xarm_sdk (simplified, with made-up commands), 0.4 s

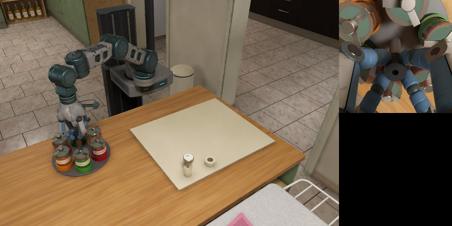R 455 -494 119, 0 0 -100, 25 -97 0, 23, tips 0 -21 156, 21 0 157, 0 21 157, -21 0 156. Base. Camera 1382 -676 847, -67 46 -58, 56 83 0
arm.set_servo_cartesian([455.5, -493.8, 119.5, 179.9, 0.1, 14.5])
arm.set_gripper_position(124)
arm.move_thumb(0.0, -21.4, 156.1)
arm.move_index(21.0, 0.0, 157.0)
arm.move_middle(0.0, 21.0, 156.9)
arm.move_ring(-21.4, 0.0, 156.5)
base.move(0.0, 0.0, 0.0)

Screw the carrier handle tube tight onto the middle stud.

arm.set_servo_cartesian([455.5, -493.9, 120.8, 179.9, 0.1, -35.7])
arm.set_gripper_position(45)
arm.move_thumb(0.0, -9.2, 150.1)
arm.move_index(-0.2, 0.0, 145.7)
arm.move_middle(1.0, -0.9, 144.9)
arm.move_ring(-2.2, 0.0, 146.3)
base.move(0.1, -0.1, 0.0)
